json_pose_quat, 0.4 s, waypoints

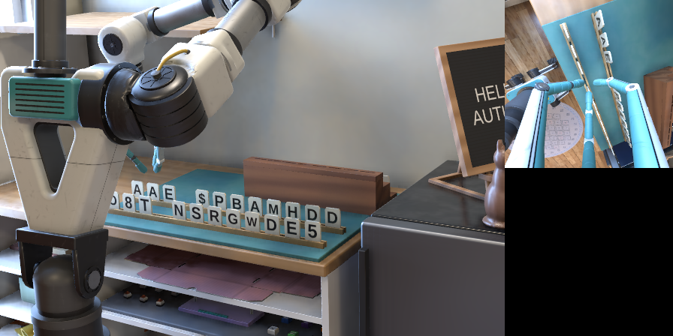R 441 104 135, 18 -4 -98, 59 -79 14, 21, tips 0 -17 200, 15 9 200, -14 9 199. Base. Camera -1032 -938 615, 85 46 -27, 46 -89 -5
{"arm": {"position": [0.441, 0.104, 0.135], "rotation": [0.049, 0.944, 0.317, 0.080], "gripper": 0.021, "thumb": [0.000, -0.017, 0.200], "index": [0.015, 0.009, 0.200], "middle": [-0.014, 0.009, 0.199]}, "base": [0.000, 0.000, 0.000]}

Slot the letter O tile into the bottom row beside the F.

{"arm": {"position": [0.446, 0.203, 0.105], "rotation": [0.015, 0.780, 0.625, 0.014]}, "base": [0.000, 0.001, 0.000]}
